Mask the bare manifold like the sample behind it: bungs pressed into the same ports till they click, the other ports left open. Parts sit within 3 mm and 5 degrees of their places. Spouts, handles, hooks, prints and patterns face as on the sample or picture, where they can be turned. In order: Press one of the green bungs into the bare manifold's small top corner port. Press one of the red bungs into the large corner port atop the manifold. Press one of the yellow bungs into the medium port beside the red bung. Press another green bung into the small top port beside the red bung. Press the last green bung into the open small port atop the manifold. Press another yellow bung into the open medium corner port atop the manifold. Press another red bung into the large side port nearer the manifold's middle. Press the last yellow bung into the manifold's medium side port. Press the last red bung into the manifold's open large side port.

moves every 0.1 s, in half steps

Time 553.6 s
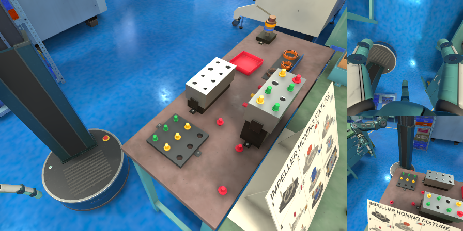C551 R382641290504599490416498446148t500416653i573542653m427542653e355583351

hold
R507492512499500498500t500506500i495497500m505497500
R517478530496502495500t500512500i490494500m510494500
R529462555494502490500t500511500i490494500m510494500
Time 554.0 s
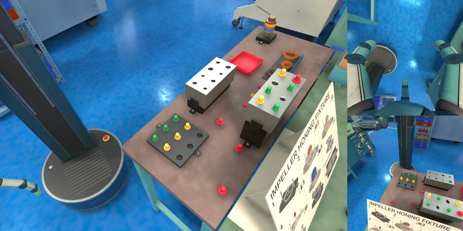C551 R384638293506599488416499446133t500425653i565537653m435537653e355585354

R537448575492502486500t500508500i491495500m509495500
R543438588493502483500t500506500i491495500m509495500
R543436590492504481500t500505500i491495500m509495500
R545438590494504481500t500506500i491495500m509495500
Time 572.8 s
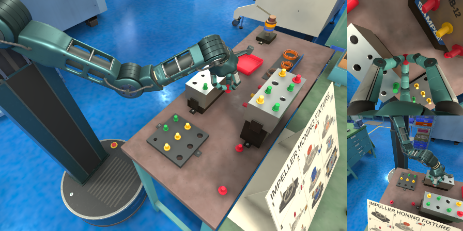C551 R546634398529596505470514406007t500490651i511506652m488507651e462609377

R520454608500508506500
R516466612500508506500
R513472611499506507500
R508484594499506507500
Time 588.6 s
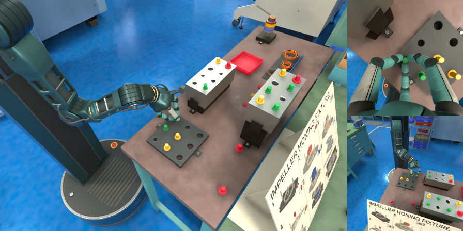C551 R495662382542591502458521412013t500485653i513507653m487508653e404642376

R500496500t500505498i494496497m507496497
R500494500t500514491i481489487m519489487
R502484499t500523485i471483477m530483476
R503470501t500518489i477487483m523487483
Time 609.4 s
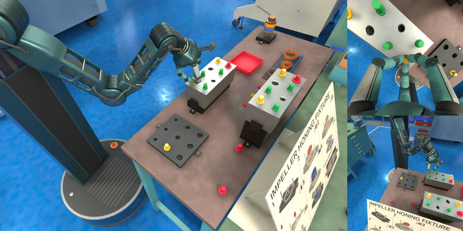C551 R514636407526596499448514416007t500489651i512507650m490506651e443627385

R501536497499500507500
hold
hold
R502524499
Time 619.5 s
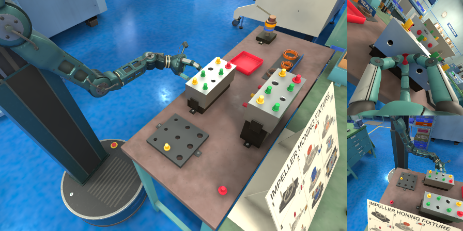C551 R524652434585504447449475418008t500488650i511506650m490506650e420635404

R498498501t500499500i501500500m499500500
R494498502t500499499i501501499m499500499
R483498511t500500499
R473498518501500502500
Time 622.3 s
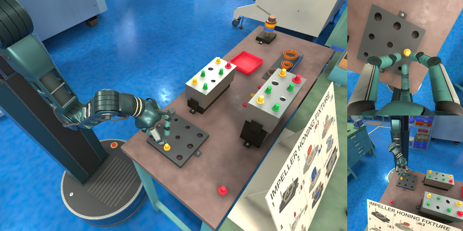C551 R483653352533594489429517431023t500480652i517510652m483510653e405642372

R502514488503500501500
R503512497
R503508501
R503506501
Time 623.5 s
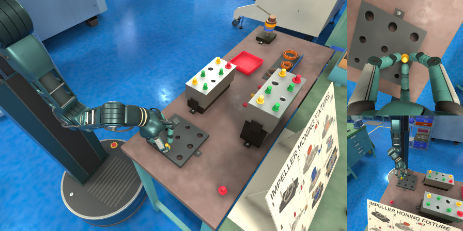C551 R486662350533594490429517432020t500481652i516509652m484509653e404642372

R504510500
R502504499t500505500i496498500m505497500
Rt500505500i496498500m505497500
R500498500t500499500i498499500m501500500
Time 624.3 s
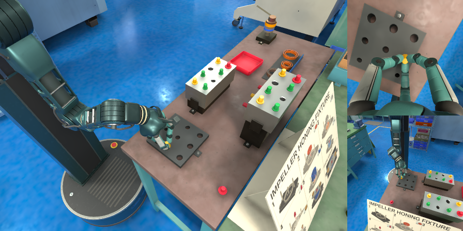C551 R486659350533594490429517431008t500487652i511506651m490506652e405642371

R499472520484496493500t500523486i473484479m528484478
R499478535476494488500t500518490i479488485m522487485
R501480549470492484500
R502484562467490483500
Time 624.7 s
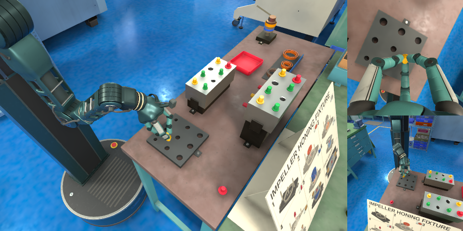C551 R487653358542587474434510426008t500487652i511506651m490506652e401643375

R503488570466490481500m522487484
R505492580465488482500
R505494586465488482500
R507496592465488482500i479487485
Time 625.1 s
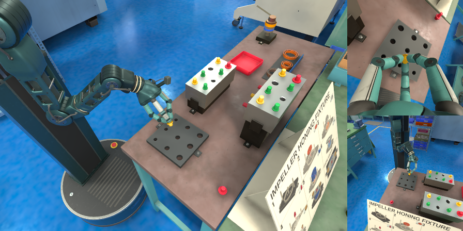C551 R488651374555572458441498420008t500487652i511506651m490506652e391643378

R509500596466490481500t500519489i477486484m523486483
R512502599466490481500t500518490i479487485m522487484
R512502599465488482500t500519489i477486484m523486483
R517502599465488482500t500518490i479487485m522487484
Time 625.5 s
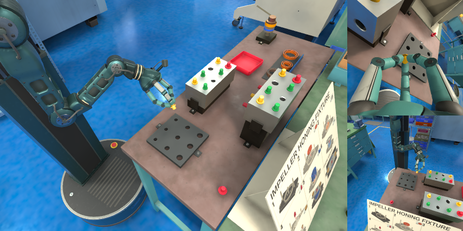C551 R491651394566552446446485418008t500487652i511506651m490506652e391643377

R518504596465488482500t500519489i478486484m523486483
R522506590465488484500t500518490i479487485m522486484
R526508584465488484500t500519489i478486484m523486483
R529508577466488481500t500522487i475484481m526484480
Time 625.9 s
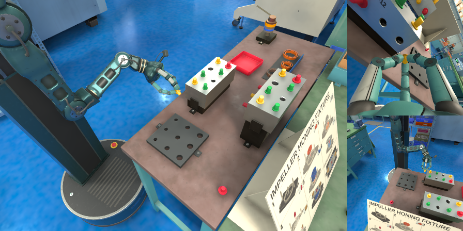C551 R496652412576529442449470419008t500487652i511506651m490506652e398643383

R531508571466488481500t500524484i472483477m529483476
R531506561467486483500t500525484i471482476m530482475
R532506552467486483500t500523486i474484479m527483478
R531506539467488483500t500525484i471482476m529482475
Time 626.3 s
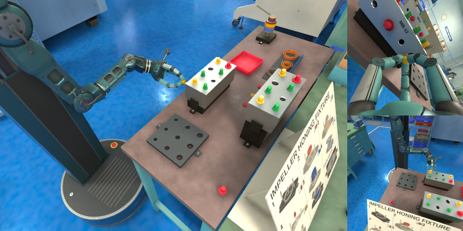C551 R503652425583504445452458423007t500487651i511506651m490506652e404642391

R529506529467488483500i471482476m529482475
R524504516475490486500i471482476m529482475
R520504507484492492500t500523486i473483479m527483478
R515500500492496497500t500519489i478486484m523486483
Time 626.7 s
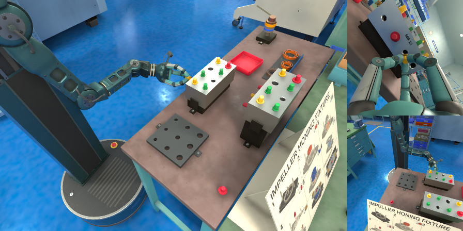C551 R508653428586489451452450428007t500487651i511506651m490506652e407641394

R511498495t500518490i479487485m521486484
Ri479486485m521486484
R503500497500500500500i479486485m521486484
Ri479486485m521486484
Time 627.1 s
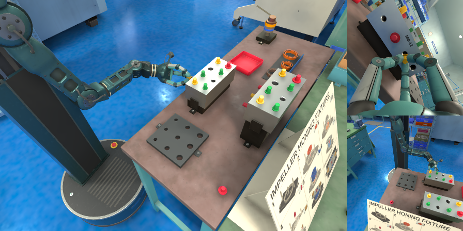C551 R509652427586488451452449428008t500487652i511506651m490506652e407641394

Ri479486485m521486484
Ri479486485m521486484
Ri479486485m521486484
Ri479486485m521486484
R503498501i479486485m521486484
R507496501501500502500i480486485m521486484
R508496499i480486485m521486484
R509498496i480486485m521486484
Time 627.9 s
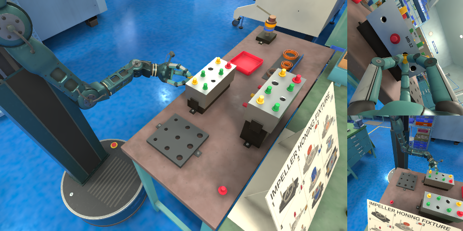C551 R510652427586489451453449428008t500487652i511506651m490506652e408640395

R510500494i480486485m521486484
R512500493i480486485m521486484
R511500491i480486485m521486484
R513498490i480486485m521486484
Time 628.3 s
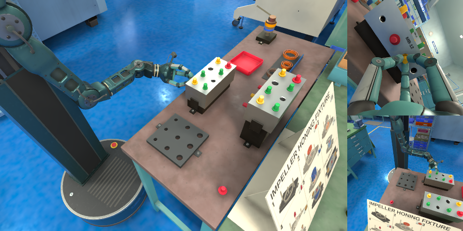C551 R512652426586489451453449428008t500487652i511506651m490506652e409640395

R514500488503500501500i480486485m521486484
R515500485503502501500i480486485m521486484
R518500482501504502500t500521488i477484483m523484482
R524500479501504502500t500523485i474482479m526483478
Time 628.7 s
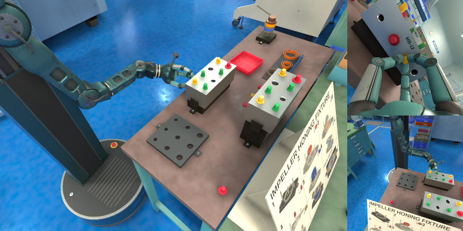C551 R514652425586490450453449428008t500487652i511506651m490506651e410640394

R525500477503506501500t500525483i471481476m528481475
R528500473503506501500t500525484m530483475
R528500473
hold
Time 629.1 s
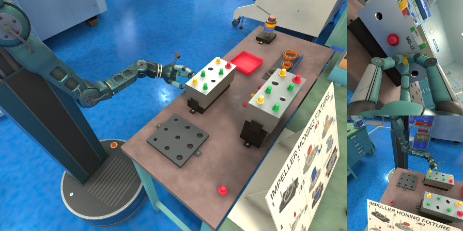C551 R515652423585491449452450428007t500488651i511506650m491505650e411640395

hold
R514500488
R507498495501504502500t500519489i477487483m523486483
R504498498t500507497i491495496m509495496
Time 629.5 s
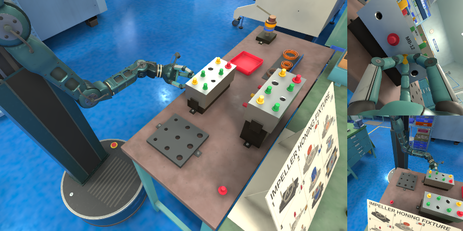C551 R515652423585491448451450429007t500488651i511506651m491505651e411640395

R501498502t500499500i499500500m500500499
R498500501t500499500i501500500m499500500
R495500504500500500500t500499499i501501499m499500499
R485502511t500499499i501501499m499501499
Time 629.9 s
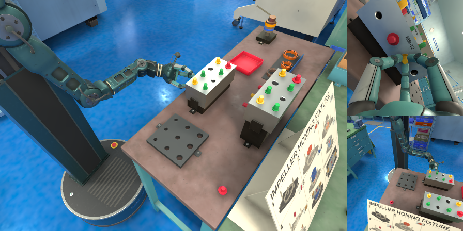C551 R515652424584492447451450429012t500485651i513507651m488507652e411640396

R472502516t500498499i502501499
R459500506500504506500m499501500
R452496489502510514500t500498501i502501501m496502501
R447490465503516523500t500498502i503501502
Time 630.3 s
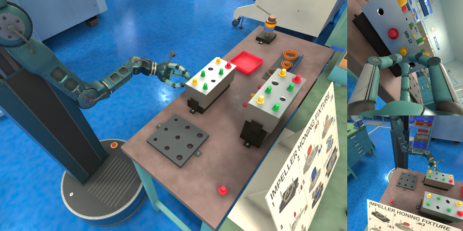C551 R507652425583496445451448430016t500483651i515508650m487508651e407640395

R447486444503520529500t500498501m496502501
R453482422505522533500t500498501i502501501
R462480407505524535500
R479478396508524536500
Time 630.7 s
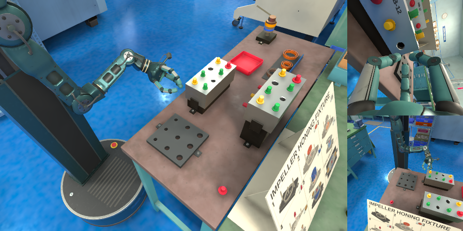C551 R498650413575513435454440434022t500481652i517510652m483510652e403642389

R498476390510522535500
R521476388512520534500
R537478390515520533500
R549482392519518531500
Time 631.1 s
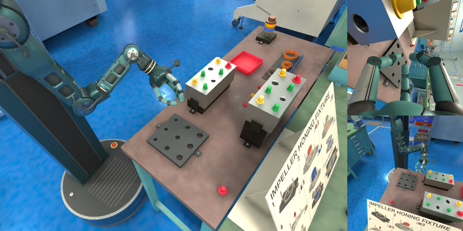C551 R499645387557538427461434436023t500480652i517510652m483510652e409641388

R553486392521516530500
R554492394525512529500
R553498392530508527500
R550504391533504523500
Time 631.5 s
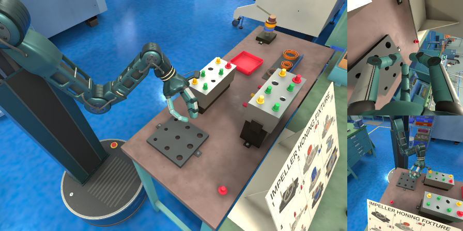C551 R510644365540561432469439427023t500480652i517510652m483510652e427636383

R547508388534502521500
R543514388537498517500
R538518387538496513500
R536520386535494507500
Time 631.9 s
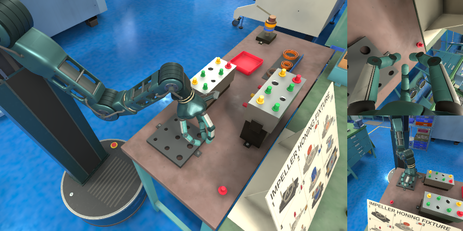C551 R519648342531581450476456413023t500480652i517510652m483510652e441628368

R534524387532492504500
R533526389528492499500
R530528399523492497500
R524528421516494498500
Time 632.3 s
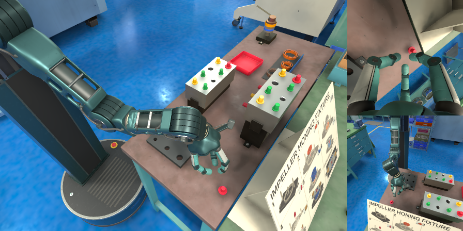C551 R526653320532590469481474405023t500480652i517510652m483510652e448617350

R519524445510496498500
R512518471
R506514489
hold
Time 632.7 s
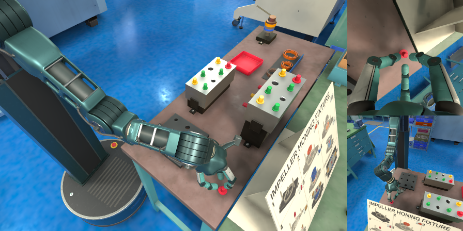C551 R529657313534591474483479404023t500480652i517510652m483510652e450611344

R500504500
R500502500
hold
hold
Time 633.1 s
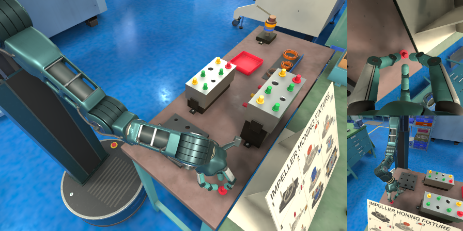C551 R529658313534591474483479404023t500480652i517510652m483510652e450612344

hold
R505510496
R508518493500498500500
R509524490
R510522492t500503500i498499500m501499500
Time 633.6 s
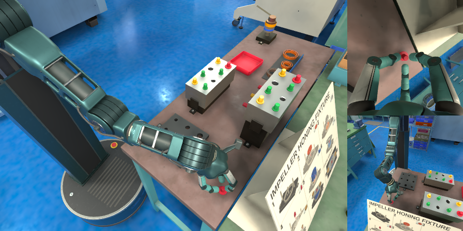C551 R530661311534591474484479404023t500480652i517510652m483510652e451610343

R507518495t500505500i496498500m503498500
R504510498t500505500
R502504499t500505500i496498500m503498500
Rt500505500i496498500m503498500
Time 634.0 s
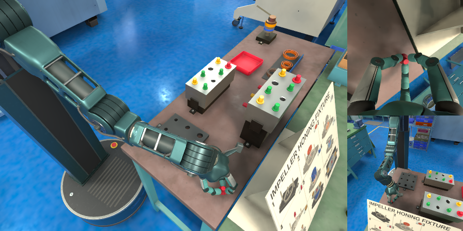C551 R531664311534591474484479404014t500485653i514508652m486508652e452608343

R500498500t500501500i499500500m503498501
R500492500t500502499i498499499m501500500
R500482500t500512493i486492491m513493492
R499472503t500520489i476486484m522487484
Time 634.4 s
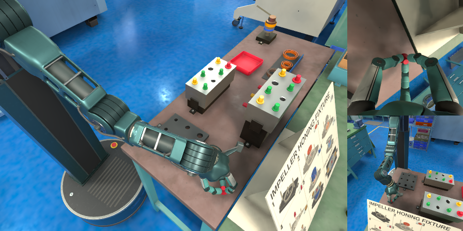C551 R531662311534590474484479404010t500488652i512507652m488507652e452608343

R494464522494502500500t500519489i477487484m522487484
R485462547487506501500i479488486
R475462577480508499500t500519489i478487485m523486483
R470462596474510500500t500522487i475485482m526485480
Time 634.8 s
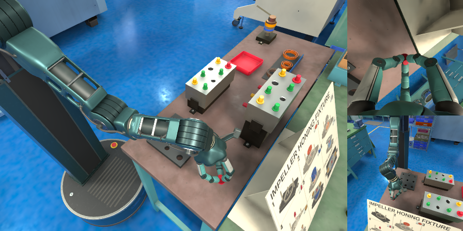C551 R528654319533588466481471406008t500489652i511506651m488507651e449616350

R466464607469510498500t500524485i472484479m529483477
R460466609465510495500t500525484i471483477m530482475
R455472607463510489500
R451476607464508487500
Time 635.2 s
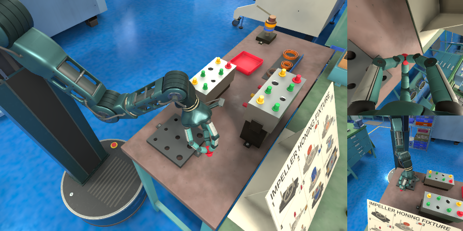C551 R520647341533576444473451417007t500489652i510506651m489507651e440628369

R449480607465504484500
R447484608465500482500
R446490606468496479500
R445494604469494476500
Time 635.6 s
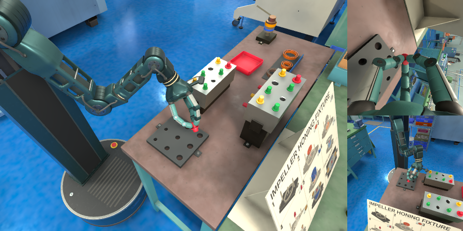C551 R509643363542555428465437431007t500489652i510506651m489507651e425637383

R448500605470490473500t500522486i474485481m528484478
R451508608472488473500t500517490i480489487m522487484
R456516609473486472500m522487484
R463522610475486471500
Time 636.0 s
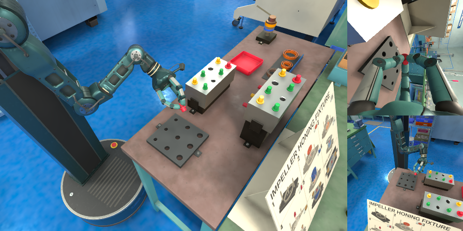C551 R500643382554534423458432441008t500489652i510506651m488507651e408641388

R470526612479484470500
R476530609481484469500
R487530600482484466500m522486484
R501526586484484466500
